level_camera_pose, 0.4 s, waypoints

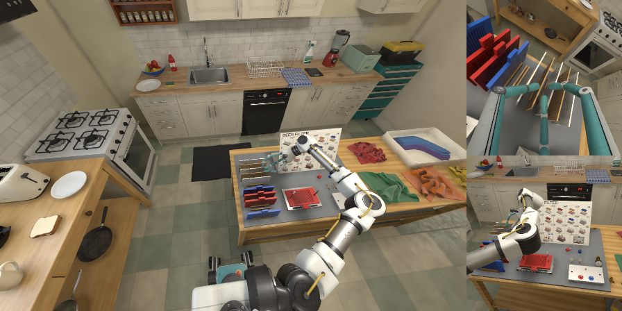R 199 838 535, -70 71 -8, -12 -1 99, 24, tips 0 -19 200, 16 9 200, -16 9 199. Base. Camera 994, 0 80 61, 100 0 0
R550710384430571492488499599024t500500500i500500500m500500500 B500500500

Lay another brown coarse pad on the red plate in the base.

R548719383430571492488500599024
